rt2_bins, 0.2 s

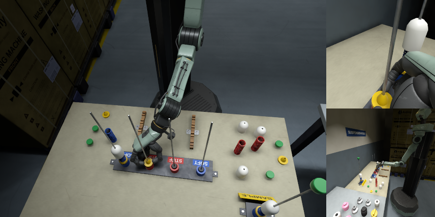R 404 -557 49, 43 -23 -87, -49 -87 -1, 18, tips 23 30 129, 23 81 131, 8 55 74, -13 52 66. Base. Camera 712 -630 888, -48 28 -83, 60 79 -8

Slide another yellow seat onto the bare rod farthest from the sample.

0 128 128 128 128 128 125 222 128 122 130 127 134 130 128 128 129 128 128 128 128 128 128
